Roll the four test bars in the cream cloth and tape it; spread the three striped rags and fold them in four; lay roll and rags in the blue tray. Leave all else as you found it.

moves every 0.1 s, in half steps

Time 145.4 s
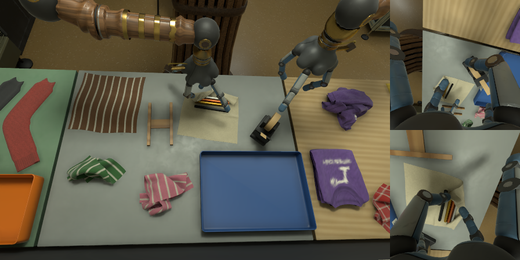C568 R516681366500600499558501581036t500472679i639500664m500527679r354500657e414597375 L603653362500600500586500449062t500545679i646500658m500463679r354500658e689581419

R500508496501464498500i505500496 L494500504500498500500t500497499i499500500m500507498
R499508497503466499500i505500496 L496500505500498500500t500491496i496500503m500516493r505500504
R499508497502474501500i504500496 L496500505500498500500t500498499i501500499m500501499r499500500
R501510498500482500500i503500497 L496502505500498500500t500492498i499500502m500507497r502500502
R499510497500484500500 Lt500488496i494500505m500512494r506500505
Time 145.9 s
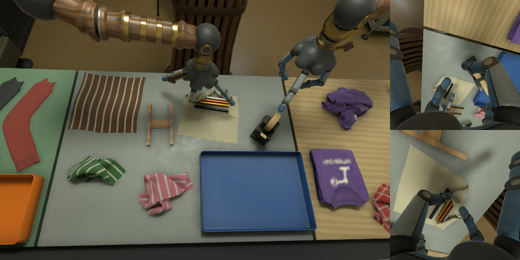C568 R517684364500600500534500594036t500472679i645500659m500527679r354500657e416591370 L602653362500600500587500451043t500534677i645500658m500472676r355500659e689582419

R499510497500482500500 L494500504500498500500t500486494m500518491
R501512498500482500500 L494500504t500506503i503500497m500490504r497500497
R501512498498480499500 L496502505501498498500t500511505m500482508
R499512497499478497500 L498502506t500510505
R498512499501478498500 L496500505498498499500
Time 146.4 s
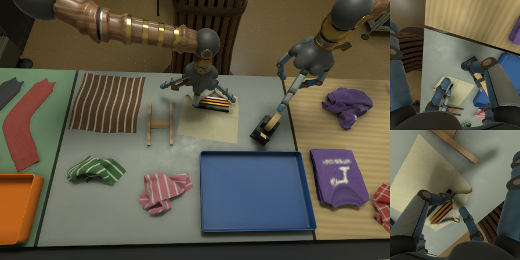C568 R517688363500600500515500599036t500472679i646500658m500527679r354500657e417589368 L601654363501600500588500452047t500534678i645500658m500468678r355500658e688583418

R498512499500478500500 L496500505
R500512500500478500500 L496500505500498500500
R499512502500486500500 L497500503
R497514501 L497500503500498500500
R497514501 L496500505
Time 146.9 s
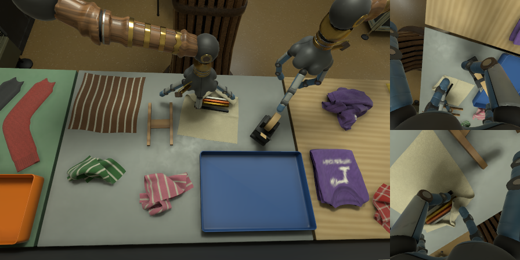C568 R517691363500600500500500600036t500472679i646500658m500527679r354500657e419587366 L601654363500600500588500453050t500535679i645500658m500466678r354500657e688584419

R497512503 L494500504500498500500
R498510504 L495500502500498500500
R499508502 L497500503500498500500
hold
hold
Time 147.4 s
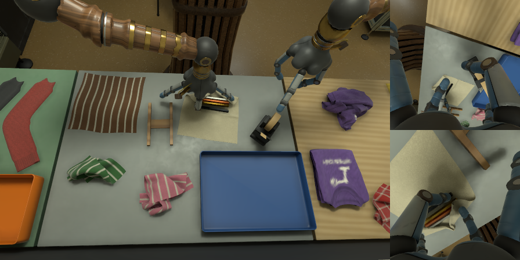C568 R517694363500600500501500600035t500472679i646500658m500527679r354500657e419588366 L600655364500600500589500455050t500535679i645500658m500466678r354500657e688585419

Rm499501500
hold
Rt500503500m500497500
Rt500505500m500495500
Rt500505500
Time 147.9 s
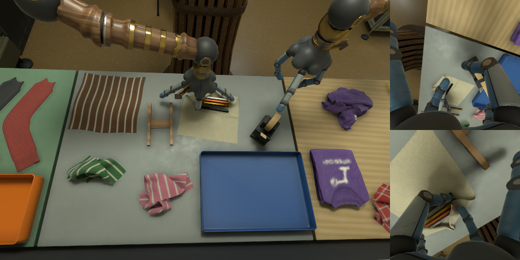C568 R517694363500600500501500600030t500475679i646500658m500525679r354500657e419589366 L600655364500600500589500455050t500535679i645500658m500466678r354500657e688585419

Rt500505500m500495500
Rt500505500m500495500
Rt500505500m500495500
Rt500506500m500494500
Rt500503500m500494500
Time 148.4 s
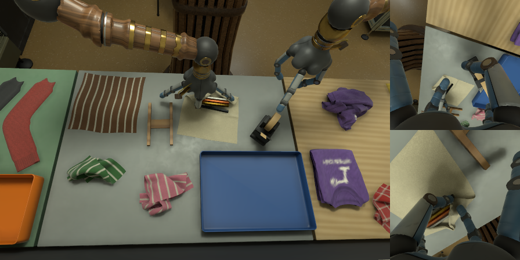C568 R517694363500600500501500600017t500482680i646500658m500519680r354500657e419589366 L600655364500600500589500455050t500535679i645500658m500466678r354500657e688585419

Rt500500499m500493499
Rt500503499m500496498
Rt500508496i497500502m500490494r503500503
Rt500508497i493500506r506500505
Ri493500506r508500506
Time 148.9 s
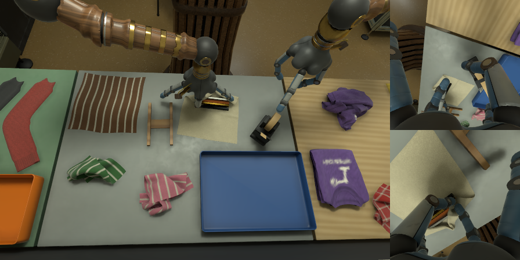C568 R517694363500600500501500600001t500489677i643500660m500509676r356500660e419589366 L600655364500600500589500455050t500535679i645500658m500466678r354500657e688585419

Rt500503499i494500505m500496498r508500506
Ri492500506r508500506
Rt500501499i492500506m500498499r508500505
Rt500502499i492500505m500497499r508500505
Ri492500505r508500505
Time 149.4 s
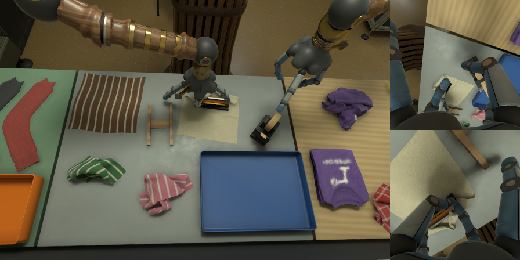C568 R517694363500600500501500600000t500489677i631500669m500509676r369500669e419589366 L600655364500600500589500455050t500535679i645500658m500466678r354500657e688585419

Ri492500505r507500504
Ri492500504r507500504
Ri494500503r506500504
R498494506496500500500i496500502r505500503
R496486509491500501500i497500501
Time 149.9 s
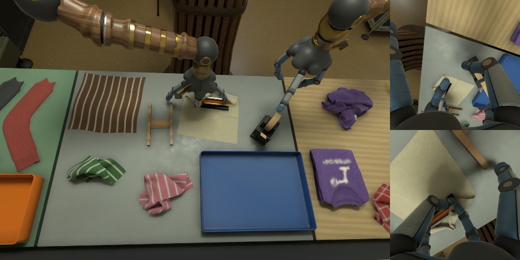C568 R517694363500600499501501600000t500489677i621500675m500509676r379500675e419588366 L600655364500600500589500455050t500535679i645500658m500466678r354500657e688585419

R493480512488500502500
R491478516487500501500
R492480520485500500500
R492482525484502502500
R490484528484504502500r501500501
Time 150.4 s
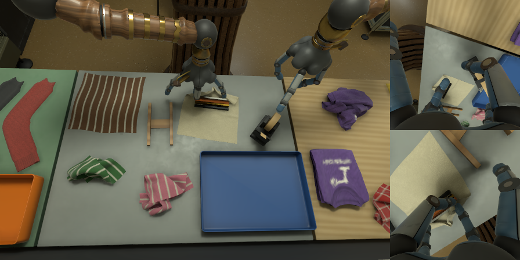C568 R515688367498599486501514599000t500489677i618500675m500509676r381500675e418588367 L600655364500600500589500455050t500535679i645500658m500466678r354500657e688585419

R490488530486504503500t500504498i499500501m500495497r502500501
R490490528488502502500t500503499i498500501m500497498r503500501
R492492525491502501500t500504498m500495497
R493496517494502500500t500503499m500497499
R496498509i501500500m500496498r499500500
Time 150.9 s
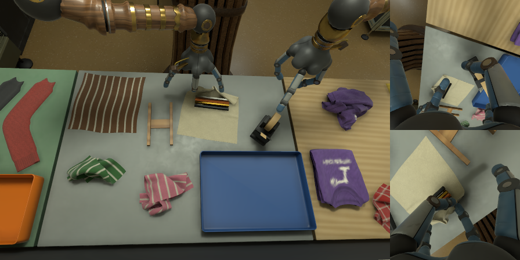C568 R513686373497597477504524597000t500490677i617500676m500509676r384500676e417590369 L600655364500600500589500455050t500535679i645500658m500466678r354500657e688585419

Rr498500499
R499500502499500502500
Ri501500500
hold
R497498501
hold
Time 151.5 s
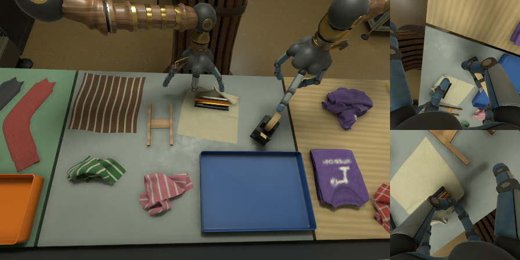C568 R513686373497597476504524597000t500490678i619500676m500509677r382500676e418591368 L600655364500600500589500455050t500535679i645500658m500466678r354500657e688585419

hold
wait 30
R496500509498500499500 L490504502
R495502517494500500500 L479510504500502500500
R493504523491502501500 L470516505
R491504527491502501500 L464518504498504499500
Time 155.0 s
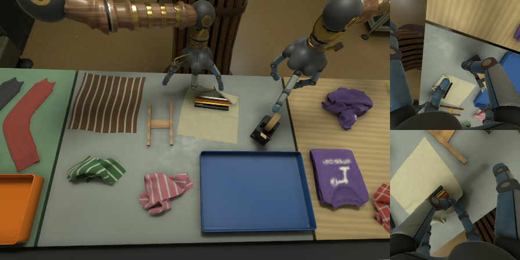C568 R513686375497596473504527596000t500490678i619500676m500509677r382500676e418592369 L597657364500600500589500454050t500535679i645500658m500466678r354500657e686587416

R491504531491502501500e503522514 L459522505498504499500
R491504531489502500500 L456524506500504500500
R490506528488504502500 L456524508500504500500
R493508527488502502500 L456524508500504500500
R494510526491502501500 L455526505500504500500
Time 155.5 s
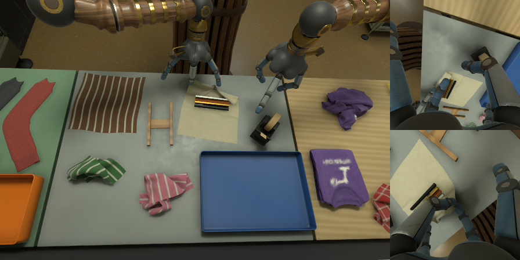C568 R511688383495593463506537593000t500490678i619500676m500509677r382500676e420598372 L585664365501600500587499451050t500535679i645500658m500466678r354500657e679593409

R492512525491502501500 L452528506500506500500
R492514525491502501500 L447530508498506499500
R493516523491502501500 L444532509499506502500
R493516521491500501500 L444532509499506502500
R494514519493500501500e516510498 L449530509
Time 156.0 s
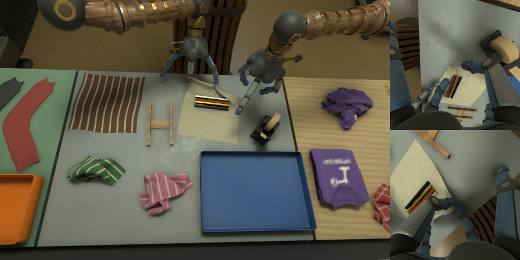C568 R509692388494590457507543590000t500490678i619500676m500509677r382500676e423603374 L573672367500600500585500447050t500535679i645500658m500466678r354500657e669600401

R497506512e511502494 L460524507498502499500
L469518507500504500500
R499500502 L483508504
hold
hold
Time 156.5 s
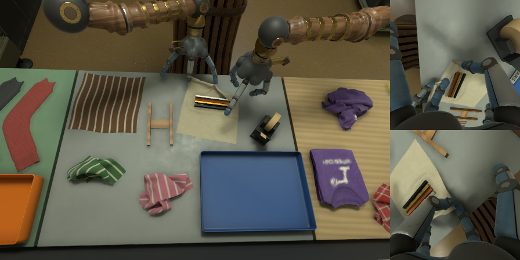C568 R508693389494589455507545589000t500490678i619500676m500509677r382500676e425604374 L564677368501600500583500444050t500535679i645500658m500466678r354500657e663604397

hold
hold
L499500502
hold
L500500500
hold
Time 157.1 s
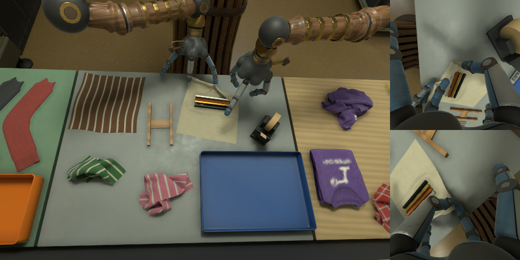C568 R509693389494589455507545589000t500490678i619500676m500509677r382500676e425604374 L565677368501600500583500444050t500535679i645500658m500466678r354500657e663604397

hold
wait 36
L492506503t500497500m500502500
L483514504t500495500m500504500
L475520503t500495500
L471522501t500495500m500504500
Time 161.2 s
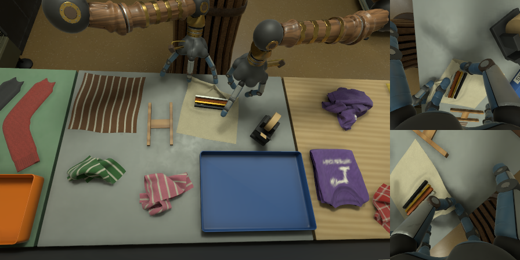C568 R509693389494589455507545589000t500490678i619500676m500509677r382500676e425604374 L562680368501600501583500444042t500531679i645500658m500469679r354500657e661606396

L471526501498502499500t500495500m500504500
L473526502m500504500
L479526504t500497499i500500501m500504499r500500501
L486524503t500491496i496500504m500513494r504500503
L493524501t500499499i500500501m500502499r500500501
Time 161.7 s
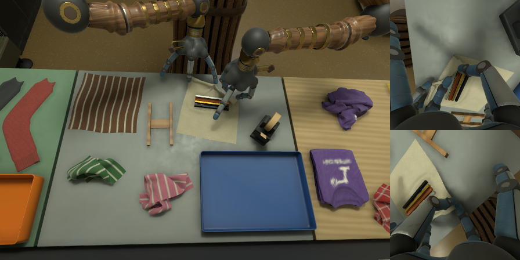C568 R508693389494589455507545589000t500490678i619500676m500509677r382500676e425604374 L555688368501600500583499444022t500521677i644500659m500479676r357500659e655610394

L497524503t500495498i496500503m500507497r503500503
L498524504t500505503i502500498m500494504r497500498
L499522502t500504502i503500497m500495503
L499520502i505500496m500495503
L499520502i505500496
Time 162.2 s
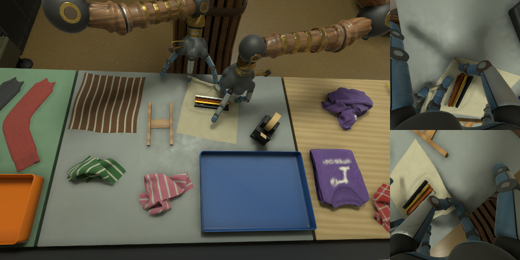C568 R508693389494589455507545589000t500490678i619500676m500509677r382500676e425604374 L555695368501600500583499444031t500526679i644500660m500475679r354500658e654611395

L499516502
L499510502
L501504503
hold
L500500500
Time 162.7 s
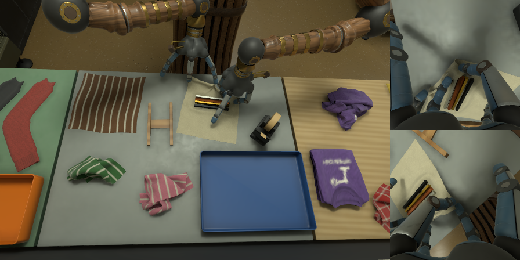C568 R508693389494589455507545589000t500490678i619500676m500509677r382500676e425604374 L555697368501600500583499444031t500526679i645500659m500475679r354500658e653612396

hold
hold
hold
hold
hold
Lm500499500
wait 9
Lm499500500
Lm499500501
hold
hold
hold
hold
Lm500499500
hold
Lm500498500
hold
hold
hold
hold
hold
hold
hold
Lt500495500m500504500
hold
Lt500495500m500505500
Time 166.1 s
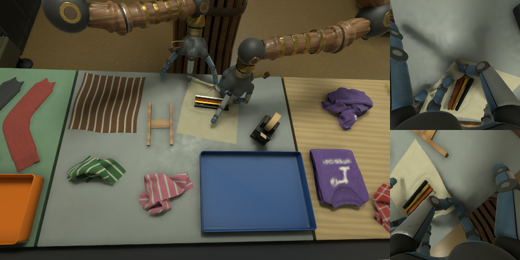C568 R508693389494589455507545589000t500490678i619500676m500509677r382500676e425604374 L555697368501600500583499444026t500522679i645500659m500476679r354500658e653612396

Lt500495500m500505500
Lt500495500m500505500
Lt500495500m500505500
Lt500495500m500505500
Lt500495500m500505500
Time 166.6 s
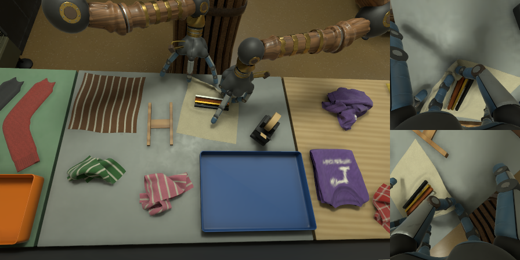C568 R508693389494589455507545589000t500490678i619500676m500509677r382500676e425604374 L555697368501600500583499444012t500515679i645500659m500483679r354500658e653612396

Lt500495500m500505500
Lt500495500m500505500
Lt500495500m500506500
Lt500495500m500506500
Lt500493500
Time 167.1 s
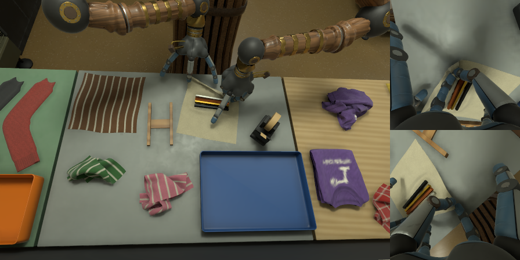C568 R508693389494589455507545589000t500490678i619500676m500509677r382500676e425604374 L555697368501600500583499444001t500509680i645500659m500489680r354500658e653612396

Lm500504498
Lt500490494i499500500m500513493r502500501
Lt500485490i496500503m500520488r506500505
Lt500483489i493500506m500525486r507500506
Li493500505m500524486r508500506
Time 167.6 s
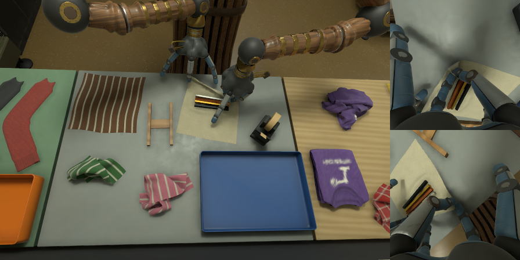C568 R508693389494589455507545589000t500490678i619500676m500509677r382500676e425604374 L555696368501600500583499444000t500508681i638500664m500489680r358500661e653612396

Li495500504r508500506
L501502503i495500503r508500506
Li494500504r508500505
Lr508500505
Li494500504r508500505
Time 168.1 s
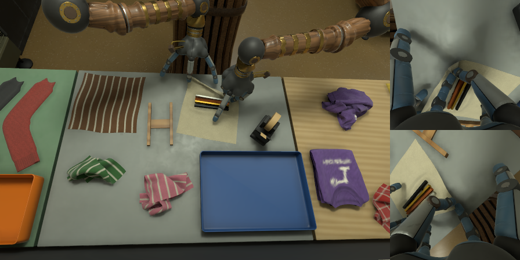C568 R508693389494589455507545589000t500490678i619500676m500509677r382500676e425604374 L555696368501600500583499444000t500509681i629500671m500490681r372500671e654612396

Lr508500505
Li497500501r507500504
Li499500500r504500502
Li499500500
L501496503i496500502r502500501
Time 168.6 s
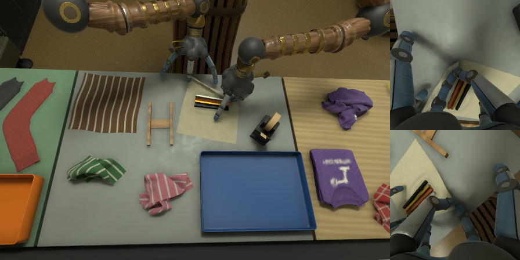C568 R508693389494589455507545589000t500490678i619500676m500509677r382500676e425604374 L555696368501600500583499444000t500509681i624500674m500490681r380500676e654612396

L503490508497500501500
L504482510i496500502
L504474510496500500500i497500501r501500500
L504476510i497500501
L502480510498502499500i497500501r501500500
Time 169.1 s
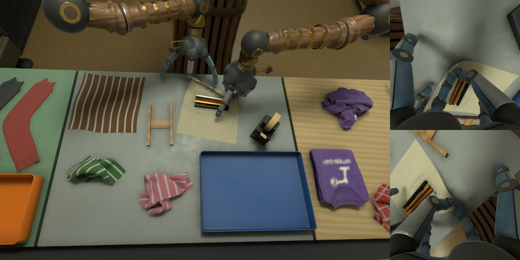C568 R509693389494589455507545589000t500490678i619500676m500509677r382500676e425604374 L556692370500600497583498444000t500509681i618500676m500490681r382500676e656610397

L501488507r502500501
Li498500501
hold
Lr501500500
L499498502
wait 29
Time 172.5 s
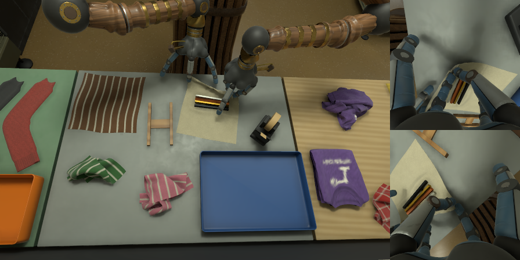C568 R508693389494589455507545589000t500490678i619500676m500509677r382500676e425604374 L556690370500600497582498443000t500509681i615500677m500490681r385500677e657610396

R499498502501500498500 L501498509497496501500
R499498502505500498500 L502498516493492501500e508510523
R501498503507500499500 L504498521493490501500
R501496503507500499500 L505496524491488501500
R498498504510500498500 L505498526490488502500
